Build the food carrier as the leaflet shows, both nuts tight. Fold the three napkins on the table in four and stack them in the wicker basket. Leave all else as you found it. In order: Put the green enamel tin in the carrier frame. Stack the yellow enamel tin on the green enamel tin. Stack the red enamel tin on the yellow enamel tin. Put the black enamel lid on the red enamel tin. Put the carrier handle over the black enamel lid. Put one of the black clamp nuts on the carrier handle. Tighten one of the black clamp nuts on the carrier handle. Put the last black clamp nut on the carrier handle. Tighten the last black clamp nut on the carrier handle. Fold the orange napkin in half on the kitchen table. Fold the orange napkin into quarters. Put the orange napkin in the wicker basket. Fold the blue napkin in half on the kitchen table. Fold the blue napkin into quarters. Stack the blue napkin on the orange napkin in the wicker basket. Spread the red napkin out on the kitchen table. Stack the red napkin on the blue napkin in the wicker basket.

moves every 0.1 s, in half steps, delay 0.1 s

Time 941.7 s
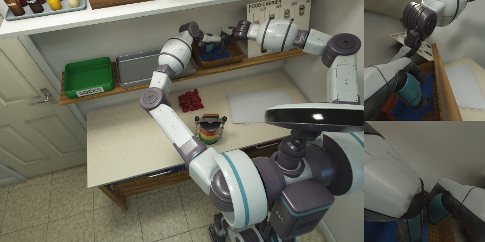C555 R559705543487597522482475595000t517541654i530557653m506563655e668649443 L546702514527596502417525449041t521473653i530411655m506411655e466684402

L498516501
L498518501
L498518501e497502497
L500514500
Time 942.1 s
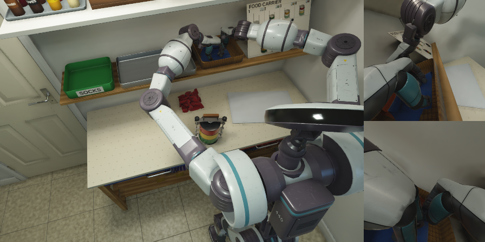C555 R559705543487597522482476595000t517541654i530557653m506563655e668649443 L546706514527596502417525449041t521473653i530411655m506411655e466685402

L500510500
hold
hold
hold
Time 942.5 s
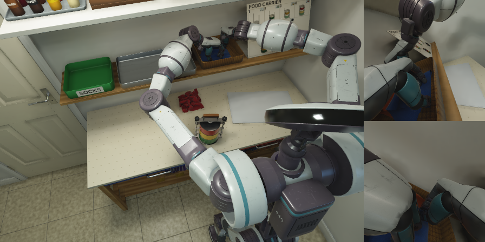C555 R559705543487597522482475595000t517541654i530557653m506563655e668649443 L546708514527596502417525449041t521473653i530411655m506411655e465686402

L500502500
L500504500
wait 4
Lt501501500
L499504503
L495504504
L494504506t500502500
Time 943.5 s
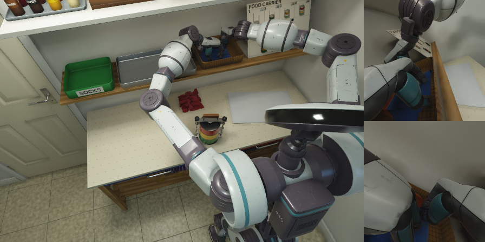C555 R559705543487597522482475595000t517541654i530557653m506563655e668649443 L545708514527596502417524449040t522472653i530411655m506411655e465686402

L490502508
L488502509
L488502509t498503501
L490504508
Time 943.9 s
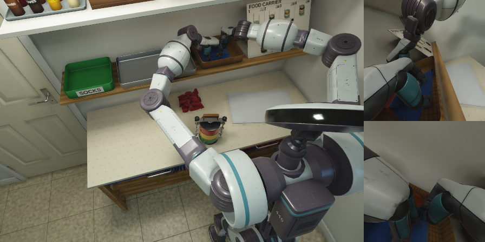C555 R559705543487597522482475595000t517541654i530557653m506563655e668649443 L543708515527596502417525449040t523472653i530411655m506411655e466686402

L491504510
L492504507t497503500
hold
hold
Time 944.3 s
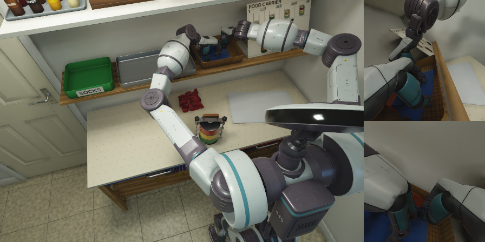C555 R559704543487597523482475595000t517541654i530557653m506563655e668649443 L542708516527596502417525449041t522472653i530411655m506411655e467686403

hold
L498504505501498502500
L496504508501496502500
L495504508501494504500t498503500
L493504509501492504500
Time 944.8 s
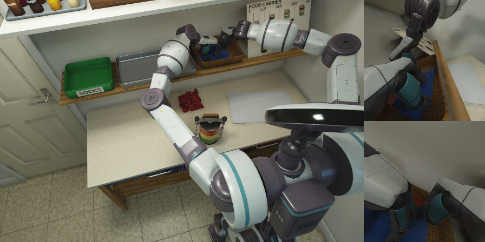C555 R559704543487597523482475595000t517541654i530557653m506563655e668649443 L541708517526596503418524449041t521473653i530411655m506411655e467685403

L493504511501492504500
L491504512501492504500
L493504511503492503500
L493504511503494503500
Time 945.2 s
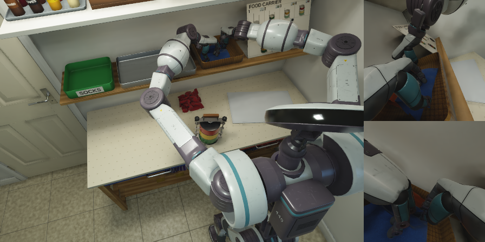C555 R559704543487597523482475595000t517541654i530557653m506563655e668649443 L540708519523597504420522444042t521473653i530411655m506411655e466684402

hold
L498504505500498500500
L499504503
Lt497501501
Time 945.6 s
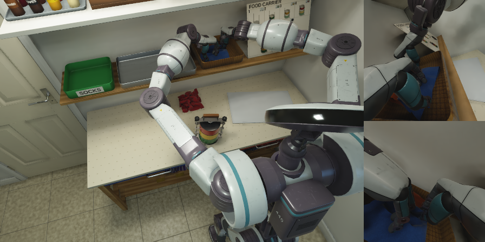C555 R559704543487597523482475595000t517541654i530557653m506563655e668649443 L539708520522597506422521442042t522474653i530411655m506411655e466683402

hold
hold
R499502503i499487494 L501500502t499498500i500502500m500502500
R498502505t506523493i500499500m501497497 L501496502t500495499i500504499
R499502509t505505498i500512502m500511500 L501488502t501491498i500506499m500503499
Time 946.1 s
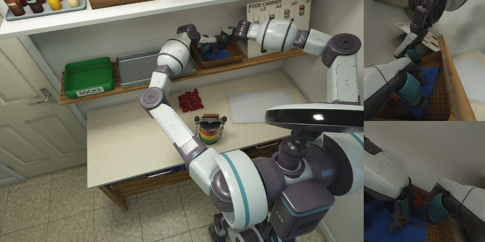C555 R559705543487597522482475595000t517541654i529557653m506563655e667649443 L539708520522597506422521441040t520473654i530412655m506412655e466683402

R497500510t505493499i500524502m500515500 L501480502t501493498
R497498510t504488500i500521501m500513499 L502478499t501497500i500502500m500501500
R498498511t502486501i500518500m500513500 L502482499t500505501i500497501m500499501e501484502
R496498512504500501500t500494500i500507499m500507500 L500486500
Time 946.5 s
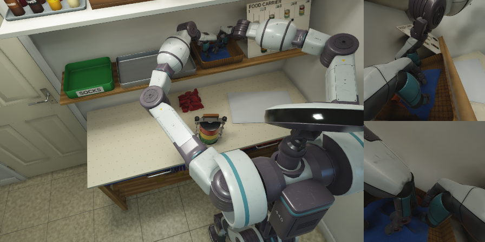C555 R558704545487597522482476595018t521538653i530577655m506577655e666649443 L539704521522597506422521441029t522465652i530417654m506414654e466682403

R494498513510502503500i500501499 L501488502i500497500
R495494515514504503500
R497488514518506504500
R497480510518506502500
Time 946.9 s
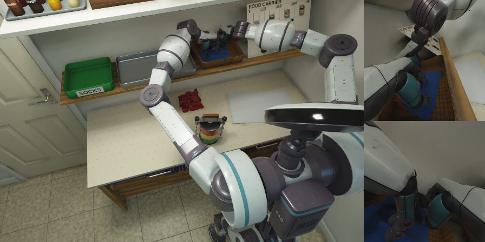C555 R557703549486594530484468594031t522533653i530583654m506583655e665650444 L539702521522597506422521441037t521471653i530414654m506413655e466679403

R498472505515504501500e501492497
R499466503513502502500e503488497
R501466497509500501500e507486495
R505472492506500500500e511488494
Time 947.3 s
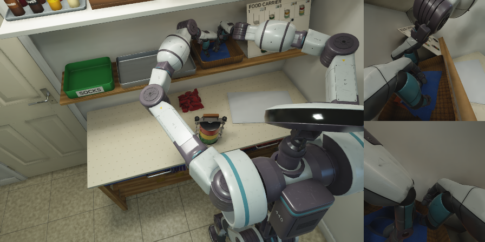C555 R557697550486590540487458590030t522533653i530583654m506583655e666649443 L539702521522597506422521441037t521471653i530413654m506413655e466679403

R508470487
R510472481502498499500
R513478476
R515480476502498499500
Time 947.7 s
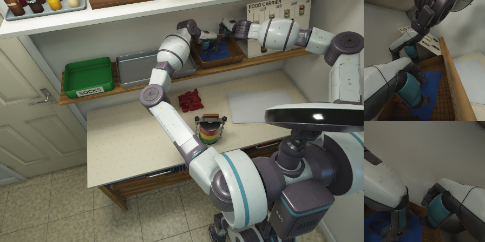C555 R559691547486590542486456589030t522533653i530583654m506583655e669646442 L539702521522597506422521441037t521471653i530413654m506413655e466679403

R515478476502498499500
R514482474502496499500
R514482474502496499500e527486486
R516482475500496500500
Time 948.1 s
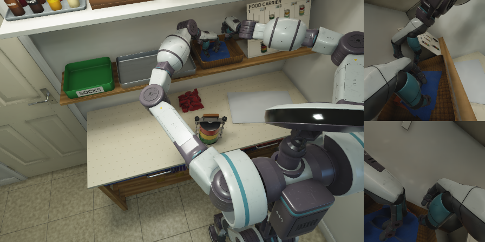C555 R562686541485589544484454588030t522533653i530583654m506583655e675645439 L539702521522597506422521441037t521471653i530413654m506413655e466679403

R516482473500494500500
R518486472500492500500
R518486474498492501500 L500500500
R518486474498494501500 L499496503502496499500
